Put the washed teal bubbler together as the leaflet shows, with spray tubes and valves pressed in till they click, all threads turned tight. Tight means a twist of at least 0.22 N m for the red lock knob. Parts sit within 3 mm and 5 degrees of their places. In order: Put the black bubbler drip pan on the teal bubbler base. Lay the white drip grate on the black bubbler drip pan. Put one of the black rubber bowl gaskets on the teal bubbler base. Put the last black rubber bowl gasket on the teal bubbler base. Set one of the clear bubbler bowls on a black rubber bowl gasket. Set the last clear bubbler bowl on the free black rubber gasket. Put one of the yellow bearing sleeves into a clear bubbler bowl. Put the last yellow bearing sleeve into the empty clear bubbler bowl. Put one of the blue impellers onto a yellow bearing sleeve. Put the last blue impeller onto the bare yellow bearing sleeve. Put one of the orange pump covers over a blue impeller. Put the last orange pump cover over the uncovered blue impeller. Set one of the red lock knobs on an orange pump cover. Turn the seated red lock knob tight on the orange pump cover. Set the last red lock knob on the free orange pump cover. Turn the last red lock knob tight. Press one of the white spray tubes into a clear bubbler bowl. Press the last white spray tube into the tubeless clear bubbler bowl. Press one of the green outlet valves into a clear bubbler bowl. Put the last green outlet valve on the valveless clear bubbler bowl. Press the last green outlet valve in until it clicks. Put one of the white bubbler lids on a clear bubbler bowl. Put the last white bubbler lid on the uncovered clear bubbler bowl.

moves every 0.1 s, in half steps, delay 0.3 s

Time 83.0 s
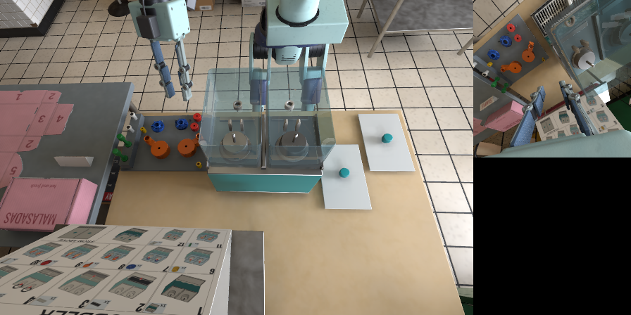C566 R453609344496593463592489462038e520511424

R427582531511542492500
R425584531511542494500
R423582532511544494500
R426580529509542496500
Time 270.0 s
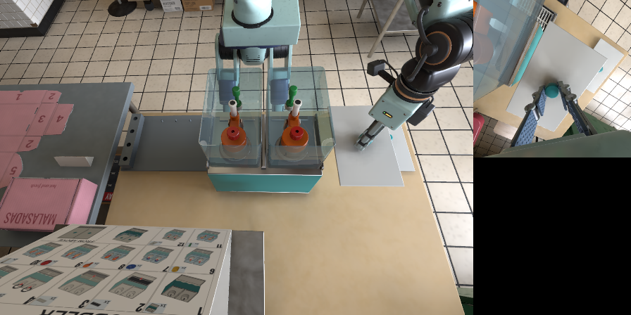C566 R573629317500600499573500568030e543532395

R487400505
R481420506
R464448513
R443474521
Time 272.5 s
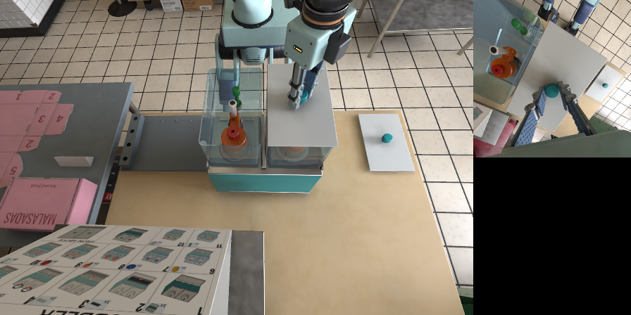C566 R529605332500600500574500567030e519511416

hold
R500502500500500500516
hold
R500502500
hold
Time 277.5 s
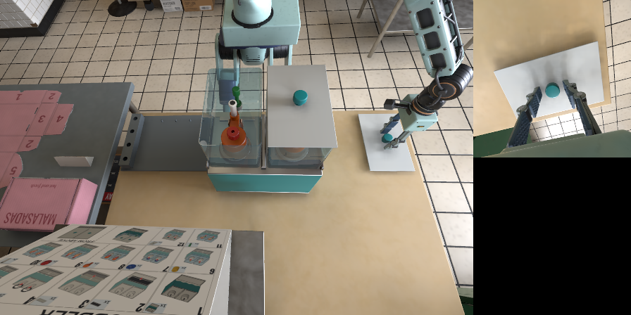C566 R623687346500600500505500600054e571564394

R500500500500500500460
R500500500500500500460
R500500500500500500460
R500500500500500500460
R500500500500500500464
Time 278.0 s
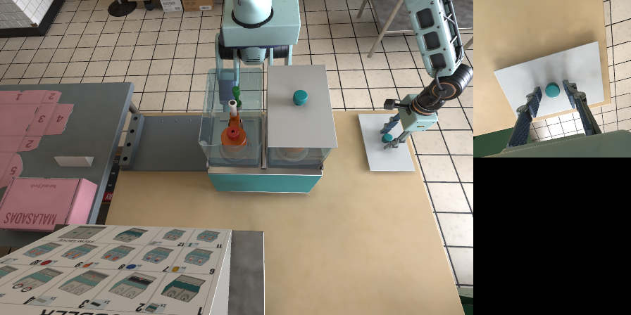C566 R623687346500600500505500600052e571564394

hold
hold
hold
R498478500
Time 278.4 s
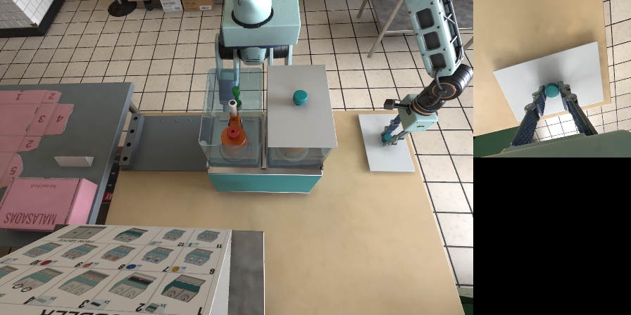C566 R623687346500600500505500600030e571564394

R492454500
R477430498
R461418498
R448404496
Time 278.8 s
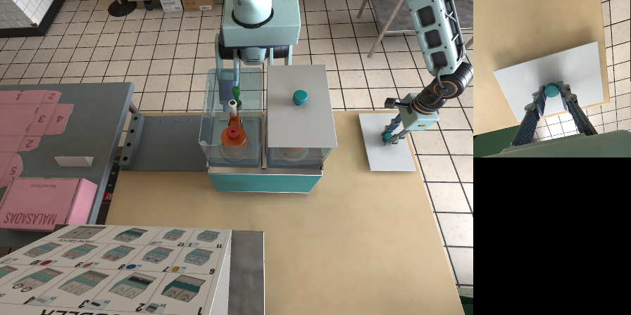C566 R622684346500600500505500600030e570563394

R440400496
R440400496e454428525
R438398496
R440402496
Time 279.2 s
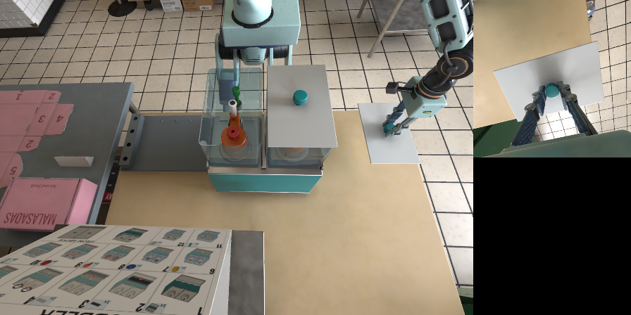C566 R613666345501600499505501600030e563547396

R440402494
R438402496
R438400496
R438400494
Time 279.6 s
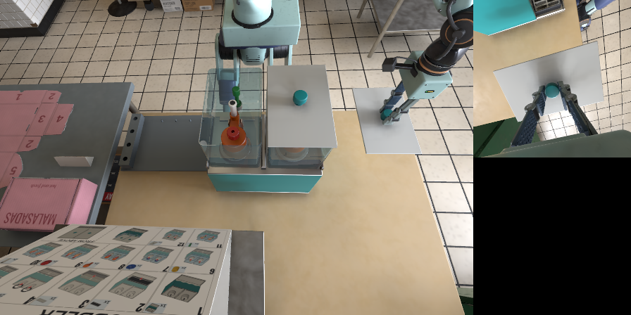C566 R600644344501600500505500600030e551532402

R438398494
R438400496
R440400496
R438404494
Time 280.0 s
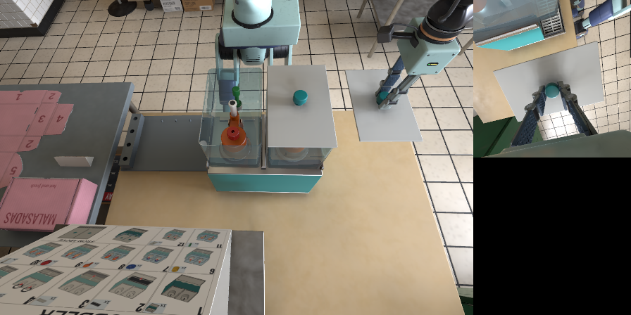C566 R586622343500600500505500600030e539521409

R435414492
R423430491
R409450492
R398466491
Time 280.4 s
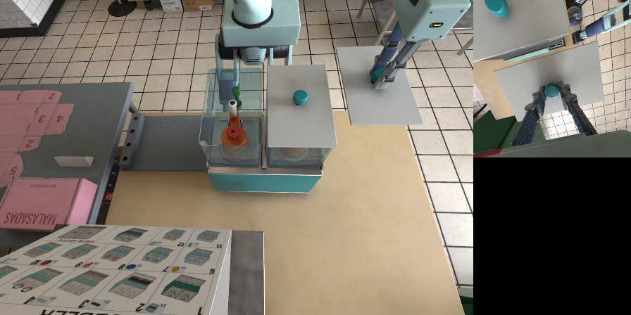C566 R574603342500600500505500600030e529514415

R390474491
R386486490
R386494490
R384498490
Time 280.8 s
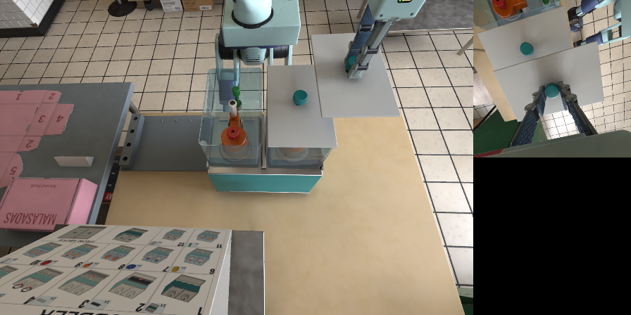C566 R552591340500600500505500600030e520510420

R384498488
R386498488
R386502490
R388512491500502500500e490502490
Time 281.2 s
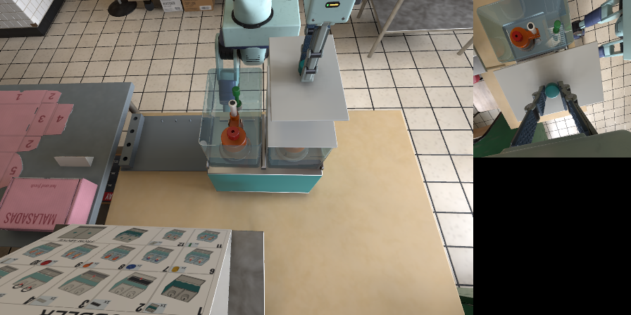C566 R526590338500600500505500600030e513508424

R396522490
R415530490
R433536493
R463540497
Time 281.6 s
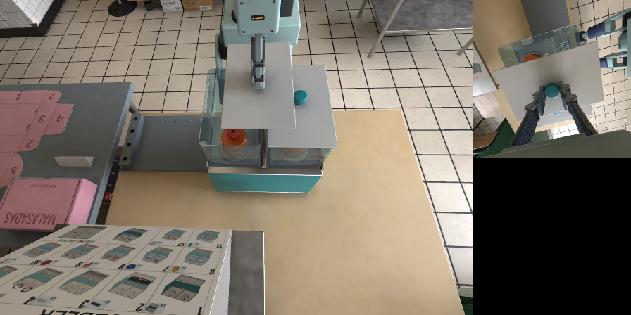C566 R502591336501600501506499600030e509508423

R482538500
R492522500
hold
R500498500
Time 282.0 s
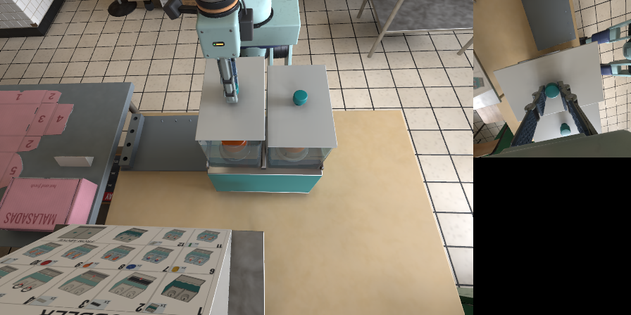C566 R489600334500600501506499600030e507509418

hold
R502500500
R500506500
R500514500
R500516500
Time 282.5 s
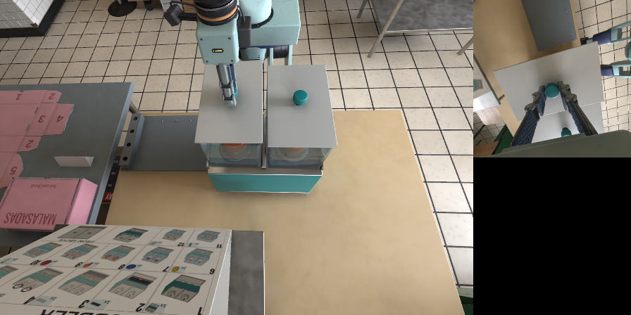C566 R489602334500600501506499600030e507510417

R500512502
R500510502
R500510500
hold
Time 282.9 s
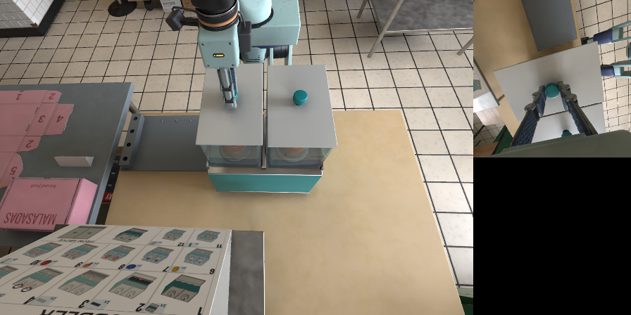C566 R489604334500600501506499600030e507510417

hold
R500502500500500500516
hold
hold
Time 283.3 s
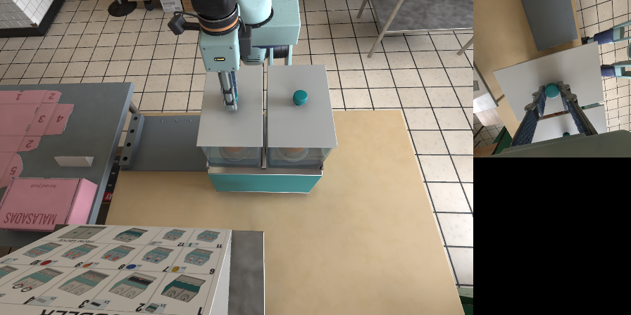C566 R489606334500600500506500600030e507510416

hold
hold
hold
R500478500
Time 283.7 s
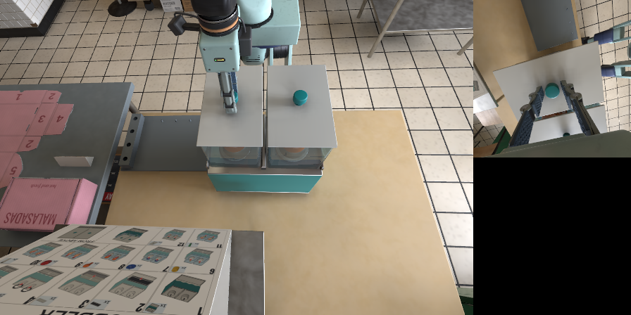C566 R489606334500600501506499600047e507510416

R501452504
R500430512
R502422522
R505420544
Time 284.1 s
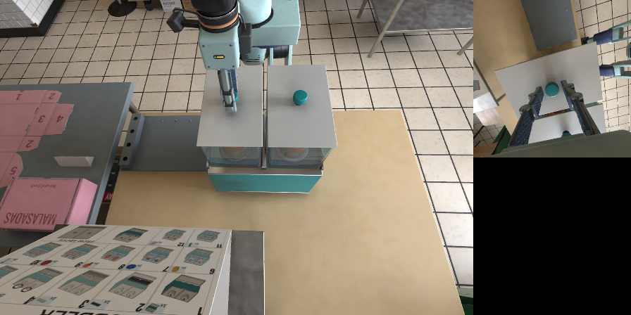C566 R489603334500600501506500600046e507510417

R504428562
R503442558
R502460542
R502480522
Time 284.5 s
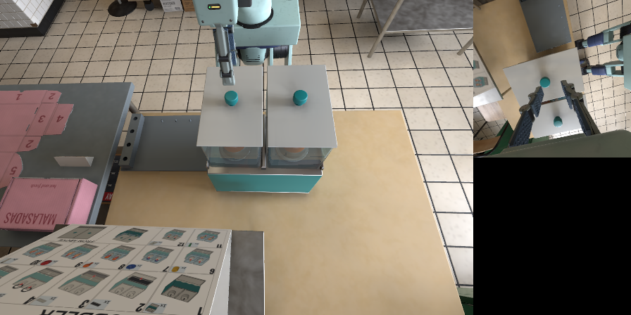C566 R489586342500600500506500600046e506507426

hold
hold
hold
hold
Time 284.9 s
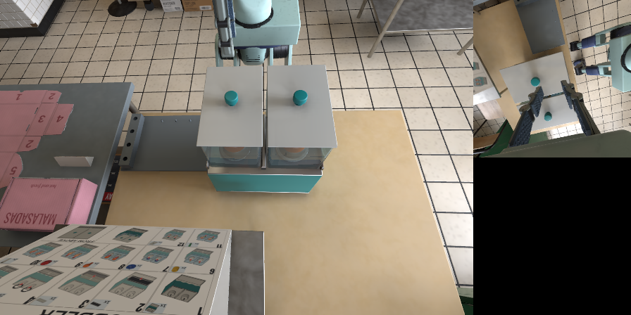C566 R490579350500600500506500600046e504505436

hold
R500500500
hold
hold
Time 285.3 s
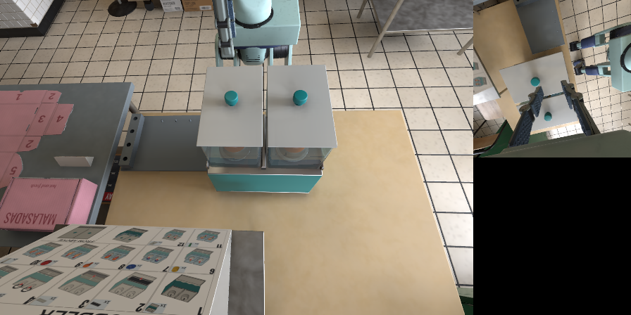C566 R490579349500600500506500600046e504505436

hold
hold
hold
hold
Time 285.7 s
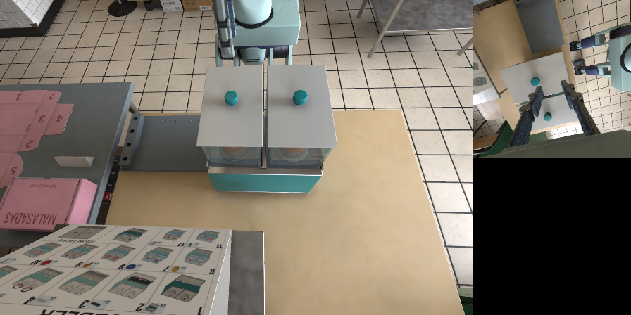C566 R490579349500600500506500600046e504505436

hold
hold
hold
hold
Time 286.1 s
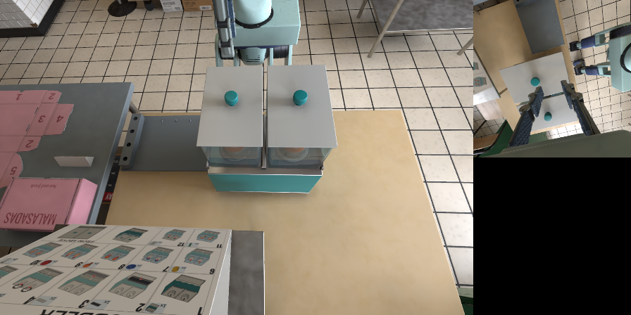C566 R490579349500600500506500600046e504505436

done
